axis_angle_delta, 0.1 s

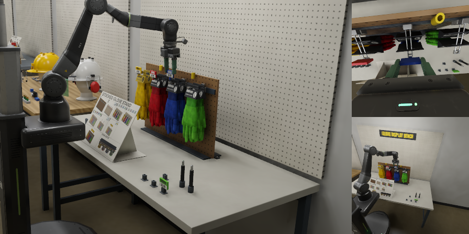R 588 -229 422, 7 0 -100, 0 -100 0, 55. Base. Camera -587 -1922 718, 57 78 -25, 82 -58 4

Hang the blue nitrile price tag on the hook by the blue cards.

position: 0.0 0.0 -0.3; rotation: 0.16 -0.78 -0.61 0.1; gripper: 4.5
base: 0.0 0.0 0.0
